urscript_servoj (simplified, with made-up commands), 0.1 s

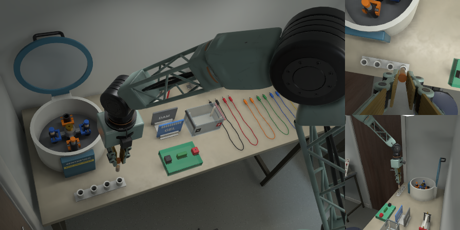R joints -41 32 107 0 41 39, 575 481 1043, 0 0 -100, 4 -100 0, 18. Torso joints 156. Base. Camera 95 651 1997, 50 -36 -79, -39 -91 16
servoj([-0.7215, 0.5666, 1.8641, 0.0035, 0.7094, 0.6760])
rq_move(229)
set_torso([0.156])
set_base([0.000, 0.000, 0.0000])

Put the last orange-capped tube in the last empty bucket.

servoj([-0.7044, 0.5778, 1.7361, 0.0045, 0.8348, 0.6586])
rq_move(231)
set_base([0.000, 0.000, -0.0002])
